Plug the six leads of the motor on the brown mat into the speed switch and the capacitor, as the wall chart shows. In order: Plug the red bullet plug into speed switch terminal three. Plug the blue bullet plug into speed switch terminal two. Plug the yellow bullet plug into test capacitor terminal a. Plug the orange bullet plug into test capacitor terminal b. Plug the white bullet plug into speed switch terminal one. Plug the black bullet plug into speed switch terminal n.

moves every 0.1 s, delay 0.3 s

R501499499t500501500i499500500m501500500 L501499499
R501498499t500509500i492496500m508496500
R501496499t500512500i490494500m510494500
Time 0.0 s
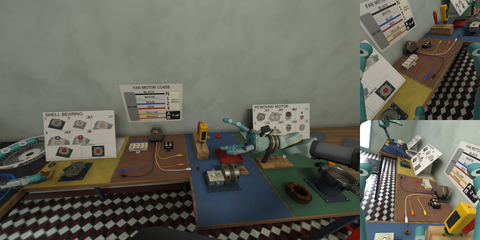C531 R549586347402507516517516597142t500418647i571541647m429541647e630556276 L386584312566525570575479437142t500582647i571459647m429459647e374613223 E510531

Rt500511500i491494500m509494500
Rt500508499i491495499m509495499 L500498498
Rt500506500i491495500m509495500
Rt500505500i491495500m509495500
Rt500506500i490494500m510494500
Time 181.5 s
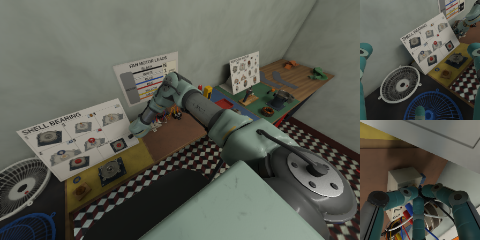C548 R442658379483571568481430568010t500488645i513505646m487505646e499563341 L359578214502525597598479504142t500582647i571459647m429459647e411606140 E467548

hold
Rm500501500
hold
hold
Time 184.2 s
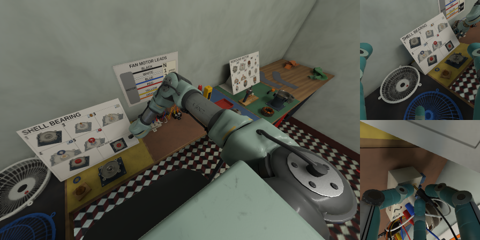C548 R442658379483569571481427566018t500481646i515509647m486507646e498564341 L359578214502525597598479504142t500582647i571459647m429459647e411606140 E467548

hold
hold
hold
hold
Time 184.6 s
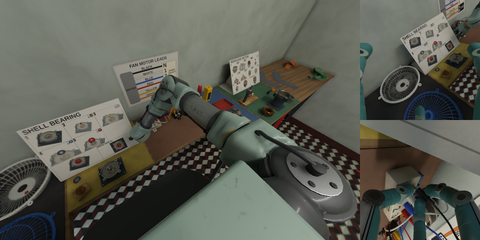C548 R442658379481562576483422560018t500481647i515509647m486507646e495564339 L359578214502525597598479504142t500582647i571459647m429459647e411606141 E467548

Rt500500499
hold
Rt500505500
Rt500504500
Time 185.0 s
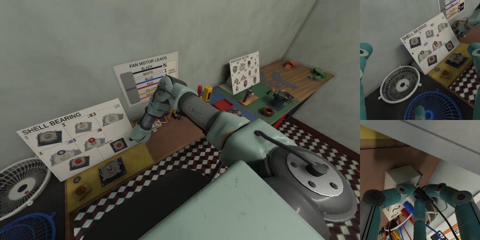C548 R442658379481561577483421559019t500481647i515509647m486507646e495564339 L359578214502525597598479504142t500582647i571459647m429459647e411606141 E467548

hold
hold
hold
hold
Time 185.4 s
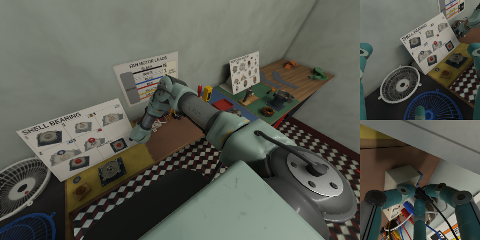C548 R442658379481561577483421559016t500485646i515509647m486507646e495564339 L359578214502525597598479504142t500582647i571459647m429459647e411606141 E467548

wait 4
R501500499
R501501499
R501501498
R502501498
hold
hold
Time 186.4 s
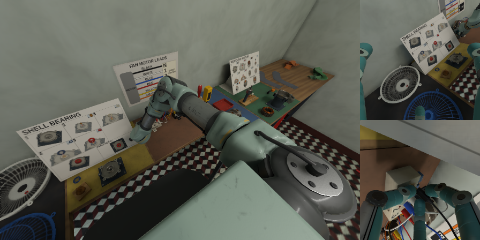C548 R442658379481561577483421559016t500485646i515509647m486508646e494565339 L359578214502525597598479504142t500582647i571459647m429459647e411606141 E467548

R501499499
hold
hold
Rt500502500i497498500m503499500
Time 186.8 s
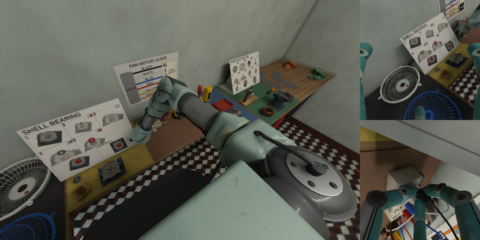C548 R442658379481561577483421559016t500485646i515509647m486508646e494565339 L359578214502525597598479504142t500582647i571459647m429459647e411606141 E467548

Rt500504500
Rt500502500m503498500
Ri497498500m503498500
Rt500499500
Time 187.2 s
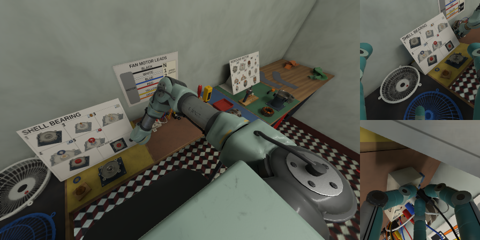C548 R442659379481561577483421559013t500487646i513508647m488507647e494565339 L359578214502525597598479504142t500582647i571459647m429459647e411606141 E467548

Ri497498500m503499500
Rm504499500
Ri496498500
Ri495498499m505499499
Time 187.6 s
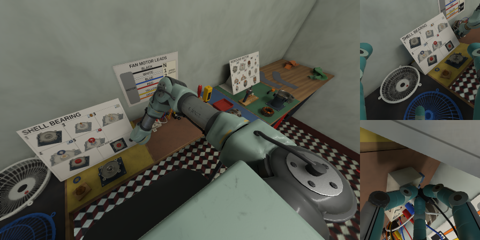C548 R442658379481561577483421559011t500487646i512507648m488506647e494565339 L359578214502525597598479504142t500582647i571459647m429459647e411606141 E467548

Ri494498498m507498498
hold
hold
hold
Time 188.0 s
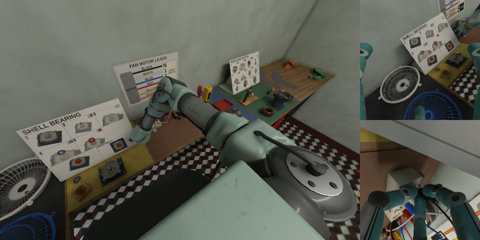C548 R442658379481561577483421559010t500487646i512506649m489506648e494565339 L359578214502525597598479504142t500582647i571459647m429459647e411606141 E467548

R502500500497500499500
R502500500494500499500
R502500500491500498500
R502500500491500498500e509499506
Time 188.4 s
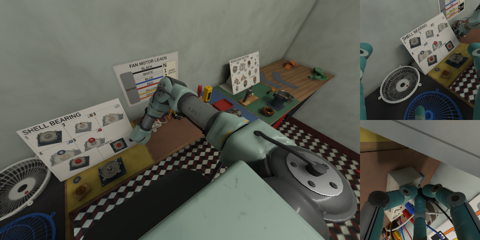C548 R442658379481561577483421559010t500487646i512506649m490506649e494565339 L359578214502525597598479504142t500582647i571459647m429459647e411606141 E467548

R501500500493500499500i498499498m497500499e511501506
R501500499495500499500m496500500
Ri498499498m496499500e506506503
Rt500498501m499499499
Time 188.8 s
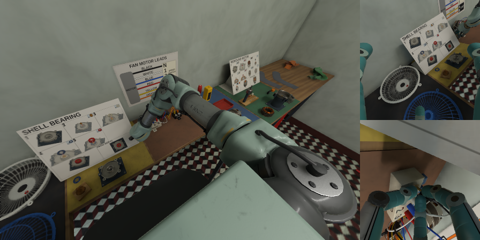C548 R442659378483569571481427566007t500487646i510506648m491506648e497564341 L359578214502525597598479504142t500582647i571459647m429459647e411606141 E467548

R501499500t500497502m502500499
Rt500495503i500500501m503500499
Rt500494503
hold
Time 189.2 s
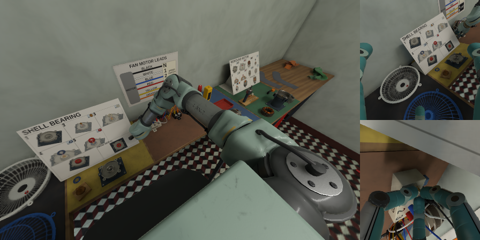C548 R442659378483570569481429568006t500488646i508504646m489505647e499565341 L359578214502525597598479504142t500582647i571459647m429459647e411607141 E467548

R501499500t500493502
Rt500493502
Rt500493502
Rt500494501
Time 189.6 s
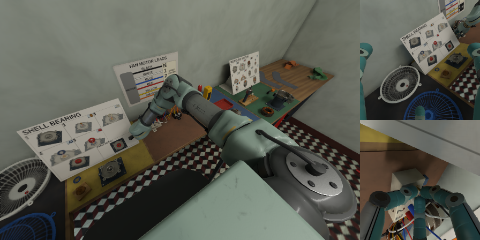C548 R442659378483570569481429568006t500487647i508505647m491505647e499565342 L359578214502525597598479504142t500582647i571459647m429459647e411607141 E467548

hold
Rt500495501
Rt500497502
Rt500498502
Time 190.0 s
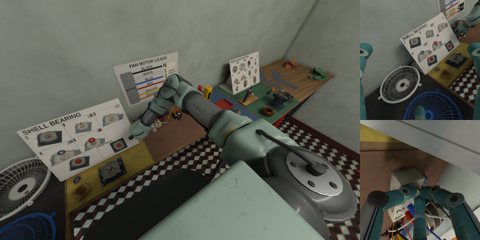C548 R442659379483570569481429568007t500486646i508504647m491505646e499565342 L359578214502525597598479504142t500582647i571459647m429459647e411607141 E467548

Rt500500502
Rt500501502
R501499498
R501497496
R502496492t500497500
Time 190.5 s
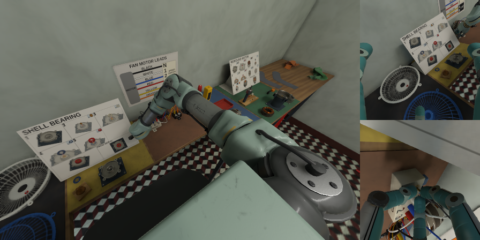C548 R442659378483570569481429568005t500487647i508504647m491505646e499565342 L359578214502525597598479504142t500582647i571459647m429459647e411607141 E467548

R502495489t500496499
R502496489t500496499
Rt500500499
hold
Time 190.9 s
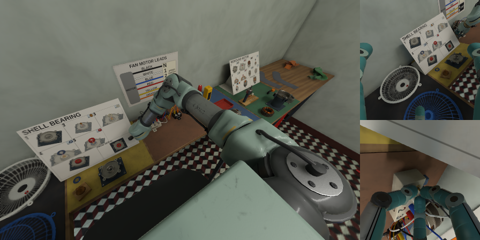C548 R442659376483570569481429568006t500486647i508504647m491505646e499564341 L359578214502525597598479504142t500582647i571459647m429459647e411607140 E467548

Rt500502500
hold
hold
R502494496499500500500t500495500i508505500m493504500
R502488492497500500500t500487500i515509500m485509500
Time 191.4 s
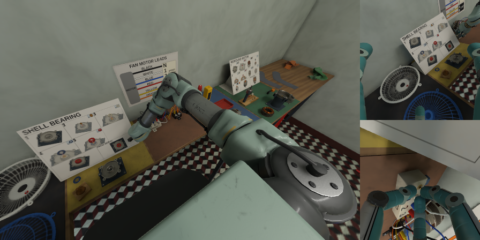C548 R442658375483570569481429568006t500486647i508504647m491505646e498563341 L359578214502525597598479504142t500582647i571459647m429459647e411607140 E467548

R502479489494500500500t500487500i515509500
R502471489491500500500
R502462492487499501500
R503456496484499501500
R502452502480499501500
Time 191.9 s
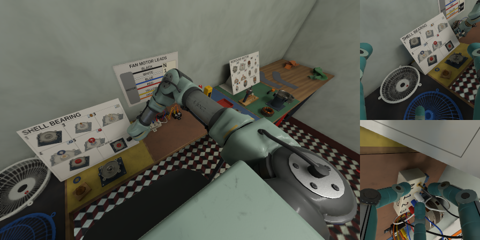C548 R443654372483574565481432571036t500473647i522513647m478513646e500558342 L359578214502525597598479504142t500582647i571459647m429459647e411607141 E467548

R502451508478499501500e535471513
R501454517477499501500e534482512
R501459524478499501500e530492510
R501469530479499501500e519503507
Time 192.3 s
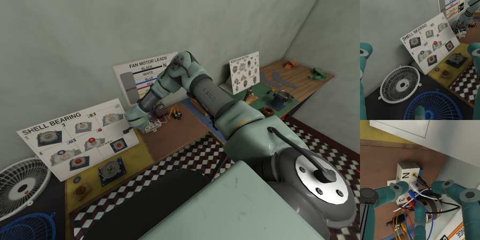C548 R443640371483585550480447583039t500472647i524514647m476514647e509546346 L359578214502525597598479504142t500582647i571459647m429459647e411607141 E467548

R500479532481499501500
R500489530484499502500
R500495527487499502500
R501499520491499501500
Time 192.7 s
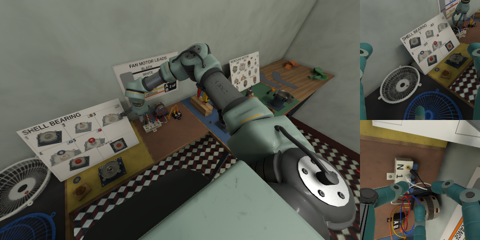C548 R443629379482594529480468593039t500472647i524514647m476514647e517545349 L359578214502525597598479504142t500582647i571459647m429459647e411606140 E467548

R501500515
R501501508497499500500
hold
hold
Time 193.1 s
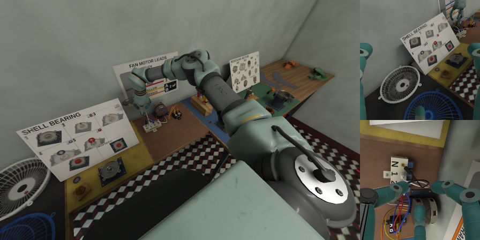C548 R442629386481597517480479596039t500472647i524514647m476514647e516549349 L359578214502525597598479504142t500582647i571459647m429459647e411606140 E467548

hold
hold
Rt500494500
Rt500490502
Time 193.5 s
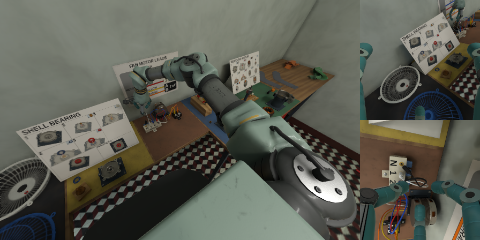C548 R442629388480597515479480596039t500472647i524514647m476514647e515550349 L359578214502525597598479504142t500582647i571459647m429459647e411606140 E467548

Rt500490502
Rt500490501
Rt500490501
Rt500489501
Rt500489500
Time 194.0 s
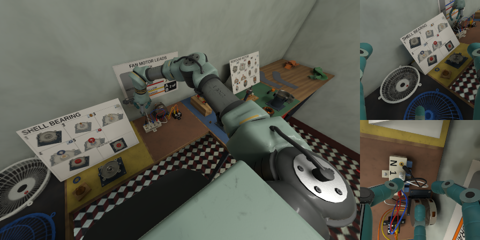C548 R442629388480597516479480596047t500462649i524514647m476514647e515550349 L359578214502525597598479504142t500582647i571459647m429459647e411606140 E467548

Rt500489500
Rt500489499
Rt500489499
Rt500489499
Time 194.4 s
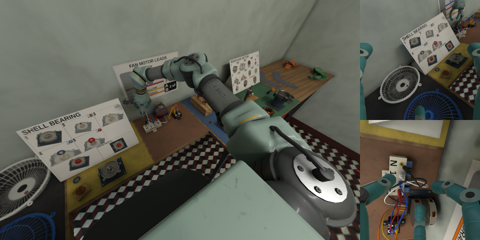C548 R442629388480597516479480596056t500448649i524514647m476514647e515550349 L359578214502525597598479504142t500582647i571459647m429459647e411606140 E467548

Rt500491499
Rt500493499
Rt500494499
hold
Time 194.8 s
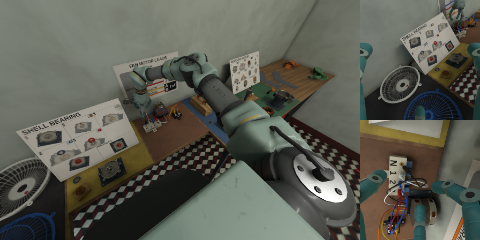C548 R442629388480597516479480596064t500435648i524514647m476514647e515550349 L359578214502525597598479504142t500582647i571459647m429459647e411606140 E467548

Rt500496500
R500500503t500497500
R499502507t500497500
R498508511t500496500
R498513512
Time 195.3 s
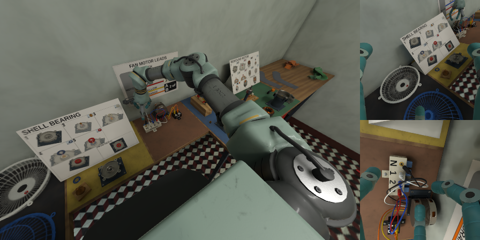C548 R442629388480597516479480596069t500428647i524514647m476514647e515551349 L359578214502525597598479504142t500582647i571459647m429459647e411606140 E467548

R500519511t500496499
R502523508t500496499
R503524506
R505523504
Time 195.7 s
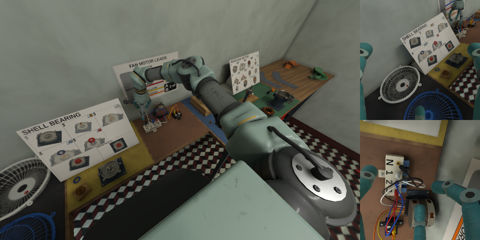C548 R441632391481597515479481596072t500424647i524514647m476514647e511555348 L359578214502525597598479504142t500582647i571459647m429459647e411606140 E467548

R505519503
R505514501
R503508500
hold
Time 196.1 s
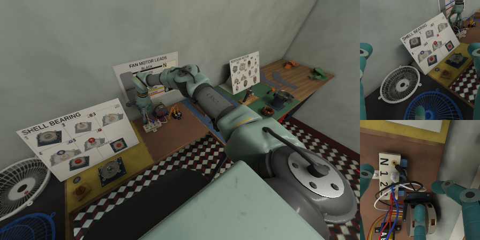C548 R442640393481597515479481596074t500420646i524514647m476514647e510561347 L359578214502525597598479504142t500582647i571459647m429459647e411606140 E467548

hold
hold
hold
hold
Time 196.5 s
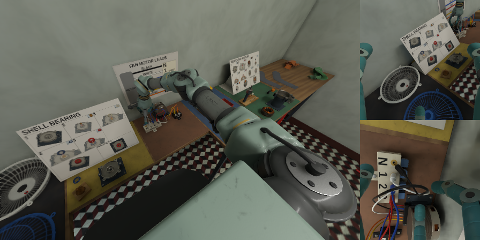C548 R442643394480597516479480596074t500420646i524514647m476514647e509563347 L359578214502525597598479504142t500582647i571459647m429459647e411606140 E467548

R502498499
hold
R503498498
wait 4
Ri497498501m503498501
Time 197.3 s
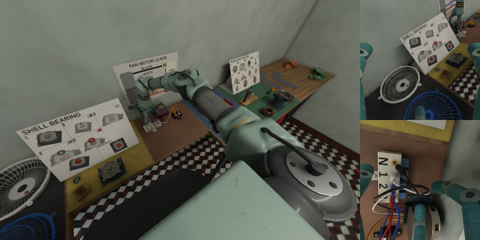C548 R442643393480597516479480596074t500420646i524514647m476514647e510562347 L359578214502525597598479504142t500582647i571459647m429459647e411606140 E467548

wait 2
Ri497498501m503498501
Ri497498501m503498501
Rm503498501
Ri497498501m503498501
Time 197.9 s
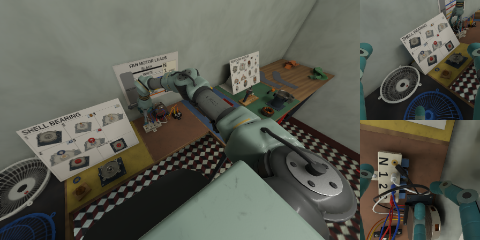C548 R443643393480597516479480596070t500420646i521512648m479512648e510562347 L359578214502525597598479504142t500582647i571459647m429459647e411606140 E467548

Ri496498500m504498500
Ri496498500m504498500
Ri495497499m505497499
Ri495497499m505497499
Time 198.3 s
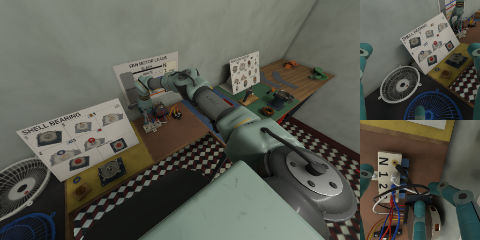C548 R443643393480597516479480596065t500420646i518510649m482510649e510562347 L359578214502525597598479504142t500582647i571459647m429459647e411606140 E467548

Ri494497498m505497498
Ri495497498m505497498
hold
hold
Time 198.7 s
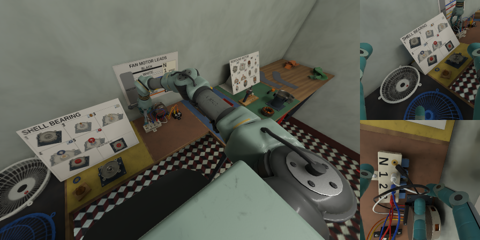C548 R443643393480597516479480596057t500420646i513507648m487507648e510562347 L359578214502525597598479504142t500582647i571459647m429459647e411606140 E467548

R502499497m501500500
R501500494500500499500
R501501492499499499500
R501502490499498498500
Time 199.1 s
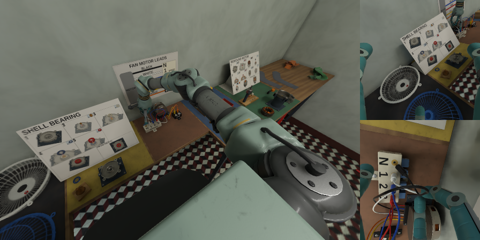C548 R443643393480597516479480596051t500420646i509505647m491505647e510562347 L359578214502525597598479504142t500582647i571459647m429459647e411606140 E467548

R501502488498498498500
R501502487498498497500
R501502487497498497500
R501502489498498497500
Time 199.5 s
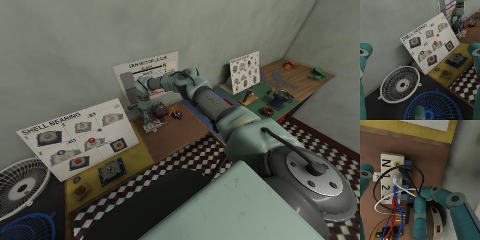C548 R442644391482597515478481596051t500420646i509505647m492505647e510562347 L359578214502525597598479504142t500582647i571459647m429459647e411606140 E467548

R501501492
hold
hold
hold
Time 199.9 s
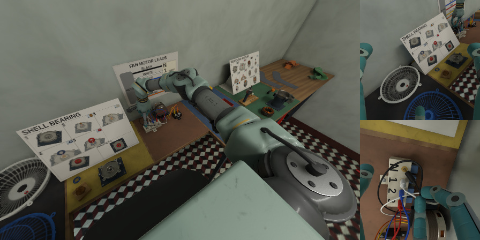C548 R442645387485598512475485596051t500420646i509505647m492505647e509562346 L359578214502525597598479504142t500582647i571459647m429459647e411606140 E467548

hold
hold
hold
hold
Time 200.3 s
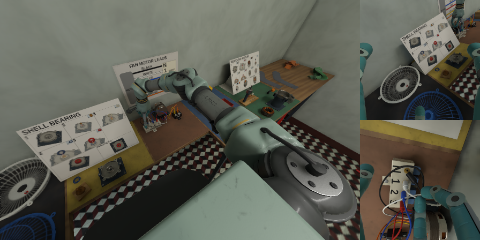C548 R442645387485598512475485596051t500420646i509505647m492505647e509562346 L359578214502525597598479504142t500582647i571459647m429459647e411606140 E467548

hold
hold
hold
hold
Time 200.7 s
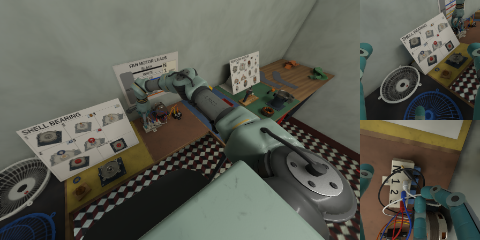C548 R442645387485598512475485596051t500420646i509505647m492505647e509562346 L359578214502525597598479504142t500582647i571459647m429459647e411606140 E467548

hold
hold
hold
hold
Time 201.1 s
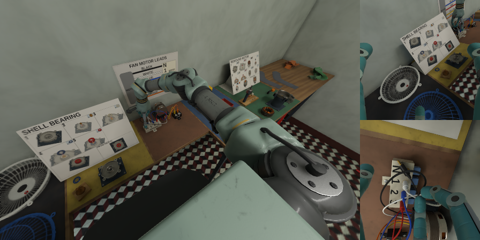C548 R442645387485598512475485596051t500420646i509505647m492505647e509562346 L359578214502525597598479504142t500582647i571459647m429459647e411606140 E467548

hold
hold
hold
hold
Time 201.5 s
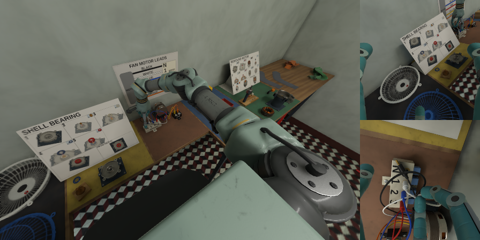C548 R442645387485598512475485596051t500420646i509505647m492505647e509562346 L359578214502525597598479504142t500582647i571459647m429459647e411606140 E467548

hold
hold
hold
hold
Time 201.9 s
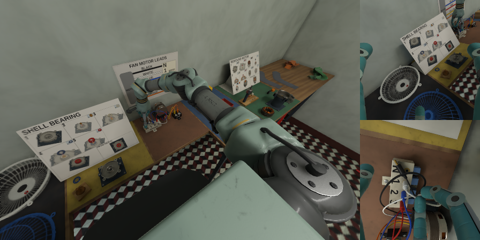C548 R442645387485598512475485596051t500420646i509505647m492505647e509562346 L359578214502525597598479504142t500582647i571459647m429459647e411606140 E467548

hold
hold
hold
hold
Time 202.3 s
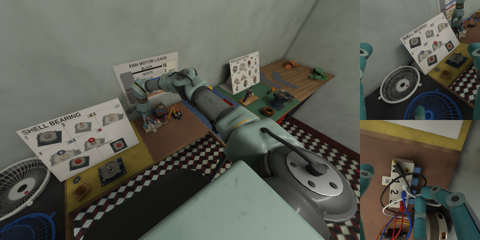C548 R442645387485598512475485596051t500420646i509505647m492505647e509562346 L359578214502525597598479504142t500582647i571459647m429459647e411606140 E467548

hold
hold
hold
hold
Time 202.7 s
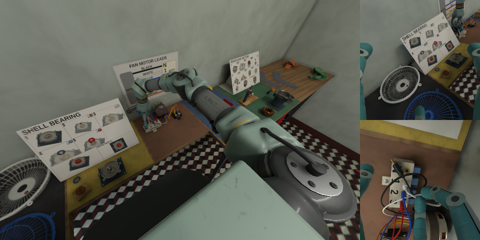C548 R442645387485598512475485596051t500420646i509505647m492505647e509562346 L359578214502525597598479504142t500582647i571459647m429459647e411606140 E467548

hold
hold
hold
hold
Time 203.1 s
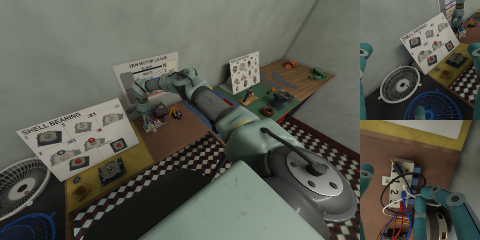C548 R442645387485598512475485596051t500420646i509505647m492505647e509562346 L359578214502525597598479504142t500582647i571459647m429459647e411606140 E467548

hold
hold
hold
hold
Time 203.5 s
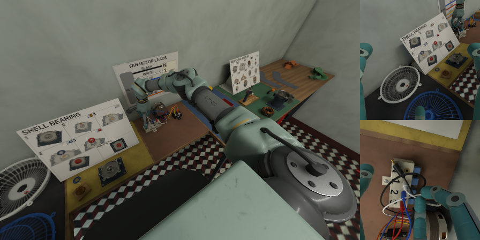C548 R442645387485598512475485596051t500420646i509505647m492505647e509562346 L359578214502525597598479504142t500582647i571459647m429459647e411606140 E467548

hold
hold
hold
hold
